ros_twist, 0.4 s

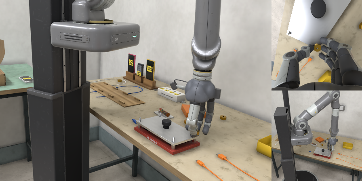R 427 75 65, 0 0 -100, 2 100 0, 23, tips 0 -22 175, 30 18 177, 0 24 178, -30 19 176. Base. Camera 626 -799 458, -43 86 -30, 89 46 5

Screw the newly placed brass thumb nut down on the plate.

twist: {linear: {x: -0.003, y: 0.001, z: 0.000}, angular: {x: 0.00, y: 0.00, z: -2.05}}
gripper: {position: 0.008}
thumb: {thumb_x: 0.000, thumb_y: 0.000, thumb_z: 0.000}
index: {index_x: 0.000, index_y: -0.003, index_z: 0.000}
middle: {middle_x: 0.000, middle_y: -0.003, middle_z: 0.000}
ring: {ring_x: 0.000, ring_y: 0.000, ring_z: 0.000}
cmd_vel: {linear: {x: 0.000, y: 0.000}, angular: {z: 0.000}}
